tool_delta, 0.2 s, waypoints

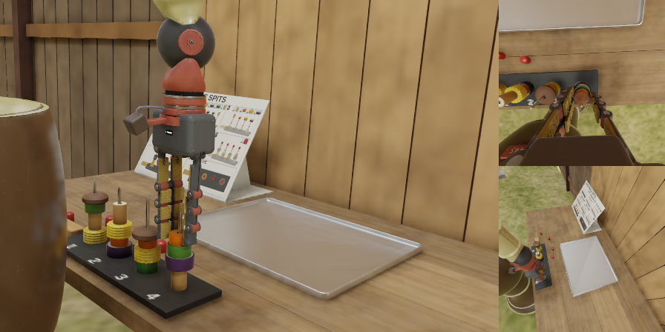R -92 259 726, -1 100 0, 72 0 -70, 35. Base. Camera 372, 1 21 98, 100 -5 0

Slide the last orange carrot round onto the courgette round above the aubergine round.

R501500500499500500508 B500500500
